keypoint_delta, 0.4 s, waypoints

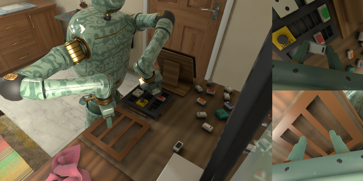R -135 628 549, 0 100 0, -39 0 92, 57. L 97 614 745, 32 89 32, 91 -38 18, 45. Base. Camera 740, -1 64 77, 100 1 0

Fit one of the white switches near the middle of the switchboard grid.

R499500501502500500500500499 L490515541480519472500481544 B500500500
